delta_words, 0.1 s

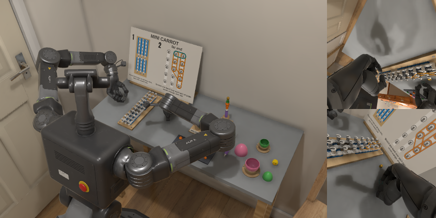R -38 1128 1142, 0 100 4, 5 -4 100, 4, tips 18 33 106, 18 61 108, 6 44 74, -10 40 66, -22 39 60. L -249 1072 1223, 65 28 -71, 51 -85 13, 1, tips 18 -35 106, 18 -59 108, 6 -43 74, -10 -40 66, -22 -39 59. Base. Camera 1132, -4 69 73, 100 5 0

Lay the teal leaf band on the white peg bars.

R down 5 open 1t500500500i500500500m500500500r500500500l500500500 L right 0 open 1t500500500i500500499m500499499r500500500l501500500
